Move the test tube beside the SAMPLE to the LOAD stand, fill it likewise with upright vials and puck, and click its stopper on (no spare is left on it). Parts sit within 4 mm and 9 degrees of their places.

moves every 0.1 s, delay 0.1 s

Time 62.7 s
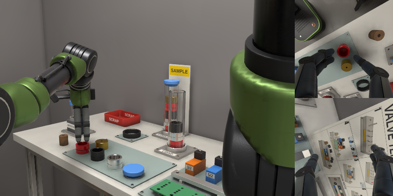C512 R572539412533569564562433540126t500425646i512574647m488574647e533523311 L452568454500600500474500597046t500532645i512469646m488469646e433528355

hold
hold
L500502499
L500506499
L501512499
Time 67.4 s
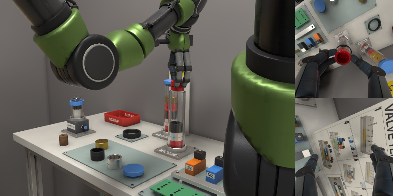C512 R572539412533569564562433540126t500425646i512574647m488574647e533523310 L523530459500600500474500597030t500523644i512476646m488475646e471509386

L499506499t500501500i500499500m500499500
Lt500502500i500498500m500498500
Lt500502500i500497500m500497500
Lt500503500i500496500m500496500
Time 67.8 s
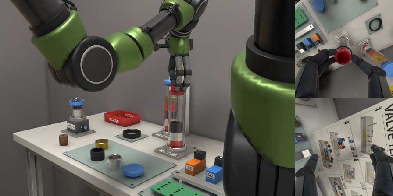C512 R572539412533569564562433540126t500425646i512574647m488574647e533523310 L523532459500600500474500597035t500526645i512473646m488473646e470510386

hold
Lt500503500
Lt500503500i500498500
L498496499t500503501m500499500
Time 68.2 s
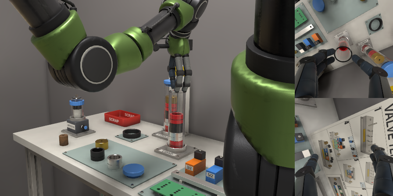C512 R572539412533569564562433540126t500425646i512574647m488574647e533523310 L523532459500600500474500597042t500529645i512470646m488470647e470510386

L496491499t500503501
L485489500m500499500
L469491501
L453502502
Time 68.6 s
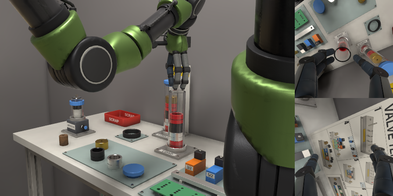C512 R572539412533569564562433540126t500425646i512574647m488574647e533523310 L519529459500600500474500597046t500532646i512469646m488469647e469511386

L443515502
L440529502
L442539502
L444545502
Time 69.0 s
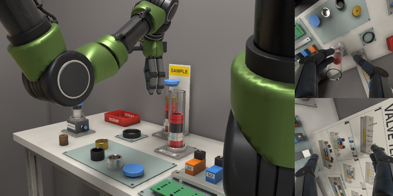C512 R572539412533569564562433540126t500425646i512574647m488574647e533523310 L502535460500600500474500597046t500532646i512469646m488469647e460516383

L446547502
L447548502
L447548502
L449547501
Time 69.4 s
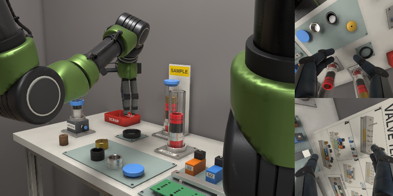C512 R572539412533569564562433540126t500425646i512574647m488574647e533523310 L482553461500600500474500597046t500532646i512469646m488469647e445523373

L453543501
L461536501
L471526501
L482516500
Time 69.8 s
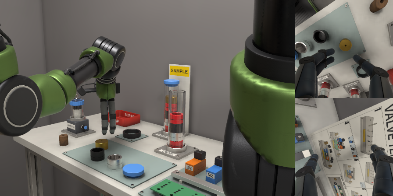C512 R572539412533569564562433540126t500425646i512574647m488574647e533523310 L468566462500600500474500597046t500532646i512469646m488469647e439526367

hold
hold
hold
hold
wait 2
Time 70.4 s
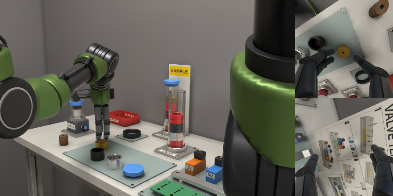C512 R572539412533569564562433540126t500425646i512574647m488574647e533523310 L465568462500600500474500597046t500532646i512469646m488469647e438526366

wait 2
L501502499
L501506499
L500512499
L500517499
L500517499
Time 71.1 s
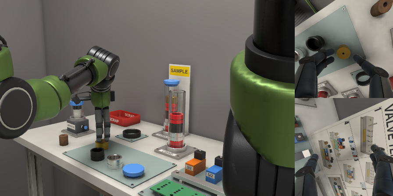C512 R572539412533569564562433540126t500425646i512574647m488574647e533523310 L466572462500600500474500597046t500532646i512469646m488469647e438526365

L500513499t500496500i500504500m500504500
L500508499t500492500i500507500m500507500
L500505499t500492498i500505499m500506499
Lt500497500i500502500m500502500
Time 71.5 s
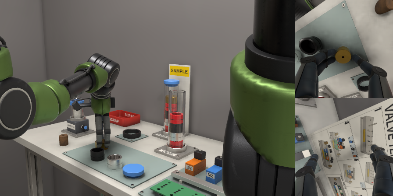C512 R572539412533569564562433540126t500425646i512574647m488574647e533523310 L466576462500600500474500597037t500527646i512473646m488473646e438526365

Lm500505500
Lt500492498i500506499m500506499
Lt500481493i500515496m500514496
Lt500475490i500519494m500518494
Lt500481493i500515496m500514496
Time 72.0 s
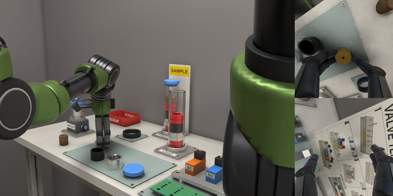C512 R572539412533569564562433540126t500425646i512574647m488574647e533523310 L466576462500600500474500597031t500524644i512475646m488476646e438526365

L500496499t500481493i500516495m500516495
L500490499t500480493i500517495
L501479499m500517495
L504464499t500477491i500519494m500519494
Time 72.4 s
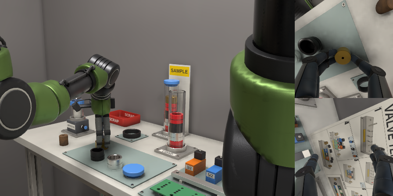C512 R572539412533569564562433540126t500425646i512574647m488574647e533523310 L466575462500600500474500597031t500524644i512475646m488476646e438526365

L513453498t500475490i500521493m500521493
L526446497t500474489i500522492m500522492
L537445497
L545446496
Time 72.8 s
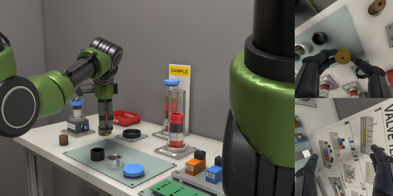C512 R572539412533569564562433540126t500425646i512574647m488574647e533523310 L471560462500600500474499597030t500523644i512475646m488476646e441525369

L548448496
L549449496
L549450496
L550450496
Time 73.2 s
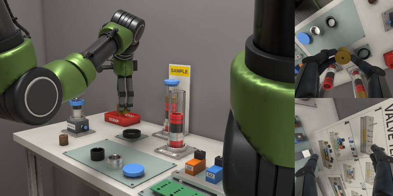C512 R572539412533569564562433540126t500425646i512574647m488574647e533523310 L487543461500600501474499597030t500523644i512475646m488476646e451521378

L553455495
L558462495
L560474495
L558486495
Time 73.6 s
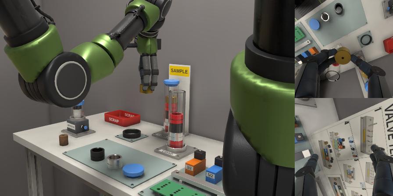C512 R572539412533569564562433540126t500425646i512574647m488574647e533523310 L505529460500600500474500597030t500523644i512475646m488476646e463514385

L549496496
L536500497
L521500498
L509499498
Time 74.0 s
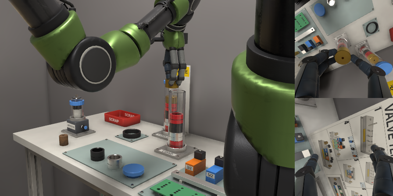C512 R572539412533569564562433540126t500425646i512574647m488574647e532523310 L521527459499600500474500597030t500523644i512475646m488476646e471509387

hold
hold
hold
L500502499
L500506500
